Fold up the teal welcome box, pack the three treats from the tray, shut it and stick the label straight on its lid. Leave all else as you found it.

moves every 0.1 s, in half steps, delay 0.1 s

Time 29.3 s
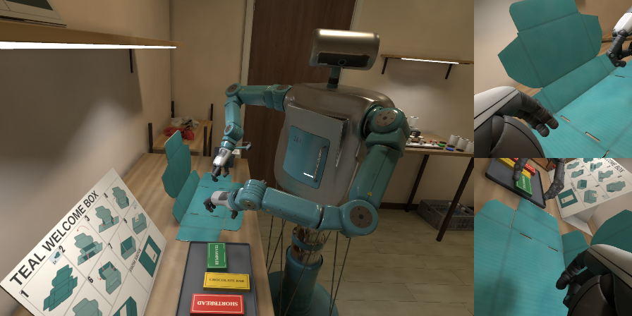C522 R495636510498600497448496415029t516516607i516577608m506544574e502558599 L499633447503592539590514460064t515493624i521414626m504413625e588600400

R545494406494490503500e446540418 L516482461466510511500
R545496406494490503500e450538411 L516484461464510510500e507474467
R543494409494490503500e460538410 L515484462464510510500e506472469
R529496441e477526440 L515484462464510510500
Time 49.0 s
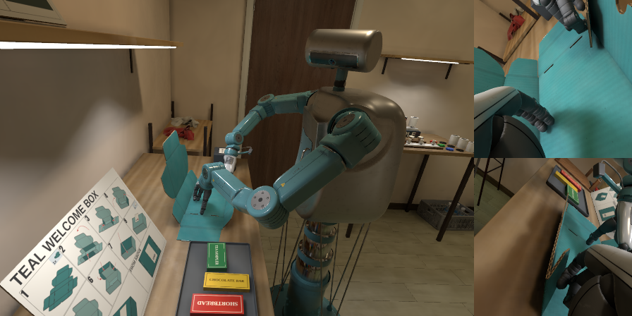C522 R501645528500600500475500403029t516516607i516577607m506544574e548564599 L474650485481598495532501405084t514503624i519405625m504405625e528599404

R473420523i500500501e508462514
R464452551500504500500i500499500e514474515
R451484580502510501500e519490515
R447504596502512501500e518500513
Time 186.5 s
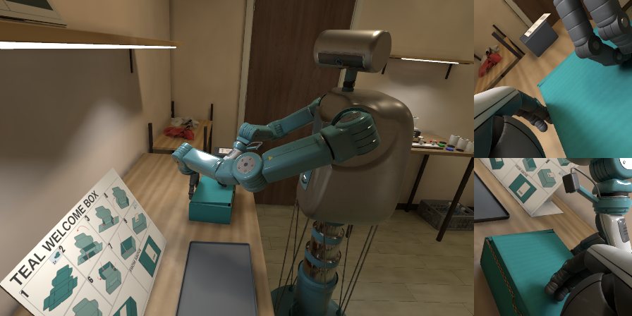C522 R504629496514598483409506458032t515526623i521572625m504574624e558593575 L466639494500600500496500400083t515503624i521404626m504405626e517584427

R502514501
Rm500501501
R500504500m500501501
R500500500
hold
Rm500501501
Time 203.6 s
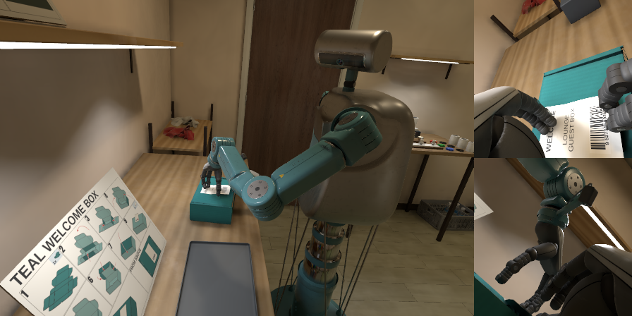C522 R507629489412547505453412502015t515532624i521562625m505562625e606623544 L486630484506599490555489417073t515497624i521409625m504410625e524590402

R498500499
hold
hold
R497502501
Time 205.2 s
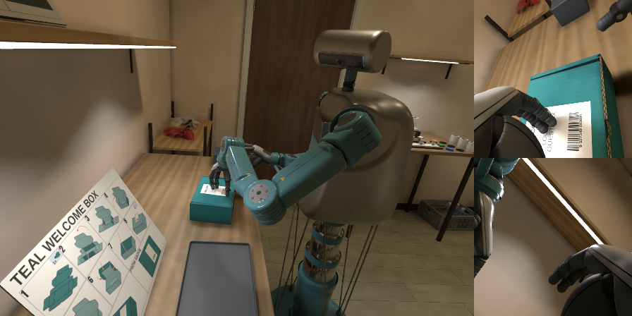C522 R512610524412547505453412502072t516504624i522591625m504591625e616613577 L495630484507599489555487417074t515497624i521409625m504408625e526592400

R500490521 L511484497m501502501
L532484497m500501500
L553494496
L546512496
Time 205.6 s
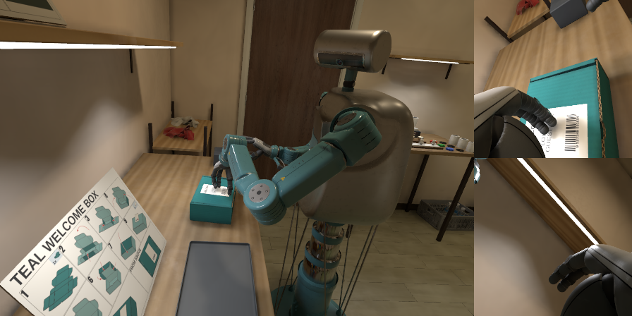C522 R512608529412547505453412502073t515503624i522591625m504591625e616611579 L500628483508599489554486417073t515497624i521409625m504410625e527593399

L524522498e508506491
L507520500
hold
L503494499
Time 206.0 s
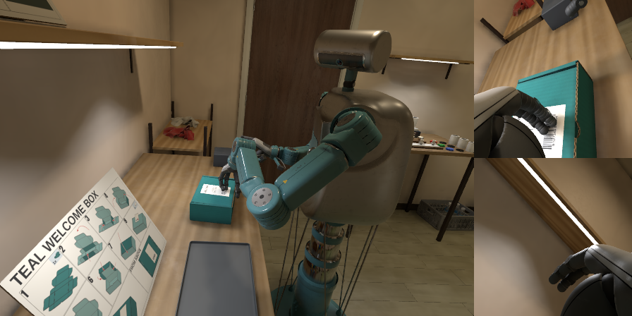C522 R513608528412547505453412502073t515503624i522591625m504591625e616611579 L505631483507599489555487417072t515497624i521410625m504411625e528593398

L505478496i501500500m500498501
L504454481
L503438463
L504440440m500501500
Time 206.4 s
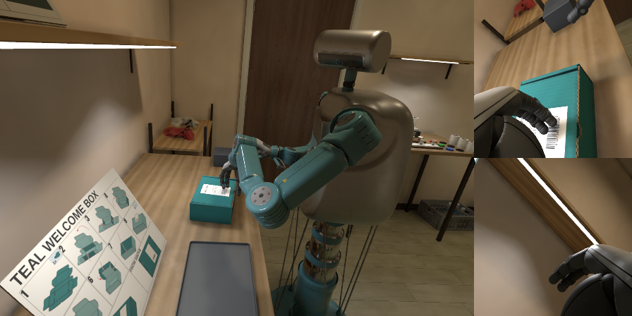C522 R512608529412547505453412502073t515503624i522591625m504591625e616611579 L505624480508599489555486417073t515497624i521410625m504409626e527590395

L505448427
L505452422
L506454421
L506456421
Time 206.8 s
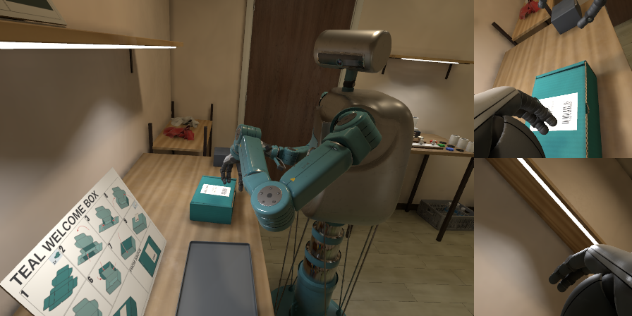C522 R512608528412547505453412502073t515503624i522591625m504591625e616611579 L507613465507599489555487417073t515497624i521410625m504409626e530582380

L505458427
L504474454
L500490484
R500500500
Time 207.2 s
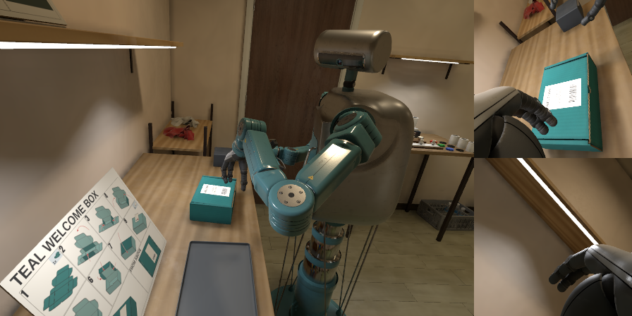C522 R513608528412547505453412502073t515503624i522591625m504591625e616611579 L508606452507599489554487417073t515497624i522410625m504409626e535576371

hold
hold
hold
hold
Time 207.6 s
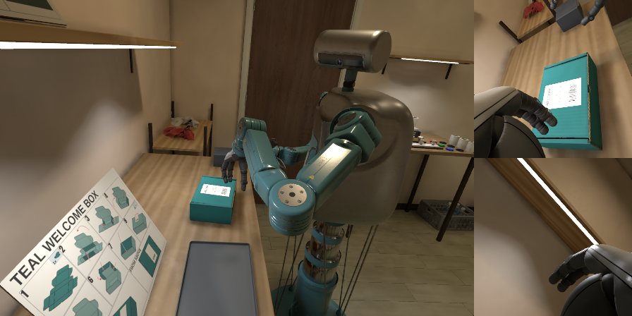C522 R513608528412547505453412502073t515503624i522591625m504591625e616611579 L507606452508599489554486417073t515497624i522410625m504409626e534576371

hold
hold
hold
hold
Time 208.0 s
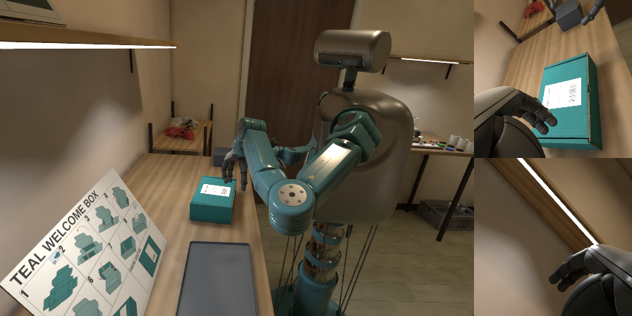C522 R513608528412547505453412502073t515503624i522591625m504591625e616611579 L507606452508599488554486417073t515497624i521410625m504409626e534576371

hold
hold
hold
hold
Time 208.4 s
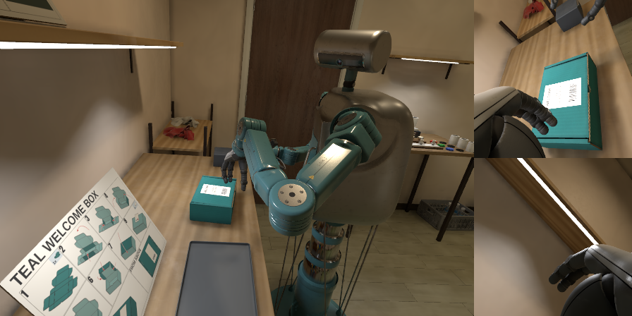C522 R513608528412547505453412502073t515503624i522591625m504591625e616611579 L507606452508599488554486417073t515497624i521410625m504409626e534576371

done
